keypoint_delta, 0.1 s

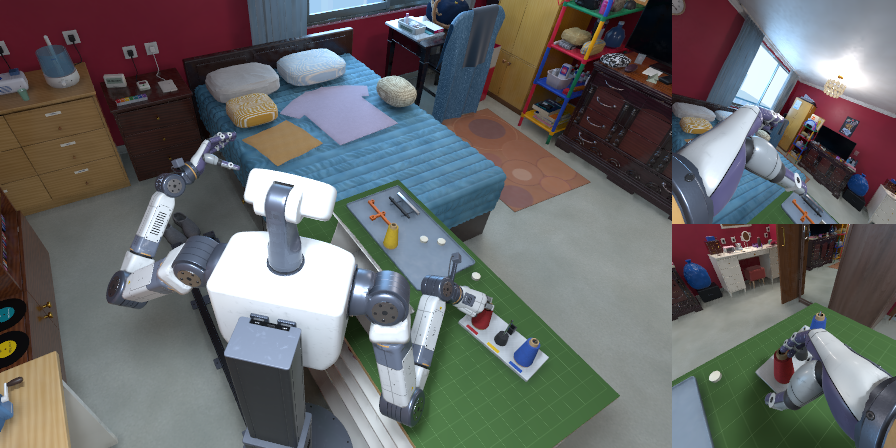R 471 1123 798, 29 78 55, 89 0 -45, 70, tips 15 4 125, 24 89 125, 6 89 126, -10 40 65, -21 39 59. L -296 812 1118, 95 16 28, 19 42 -89, 96, tips 15 12 123, 21 -106 124, 4 -106 125, -13 -107 122, -28 -104 102. Base. Camera 1276, 2 71 70, 100 -3 0

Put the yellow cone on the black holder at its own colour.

R487492537461499490467501533t500500500i500500500m500500500r500500501l500500500 L501500501499500500499500500 B500500500
